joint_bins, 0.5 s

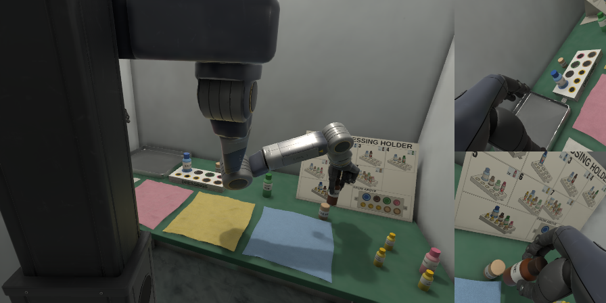R joints 18 35 66 99 -8 -84 -43, 306 -593 145, 0 -1 -100, 68 -74 1, 26, tips 15 26 124, 24 67 125, 7 66 125, -10 43 56, -22 42 51. L joints 12 44 19 90 43 -115 -57, 522 237 288, 15 -21 -97, -56 79 -26, 96, tips 15 12 123, 21 -106 124, 4 -106 125, -13 -107 122, -28 -104 102. Torso joints 639. Base. Camera -396 -202 541, 93 -2 -36, -1 -100 3

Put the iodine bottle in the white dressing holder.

24 73 164 187 152 117 174 30 128 128 128 128 128 128 128 128 128 128 128 128 128 128 128 128 128 128 128 128 128 128 255 128 128 128 128 128 128 128 128 128 128 128 128 128 128 128 128 128 128 128
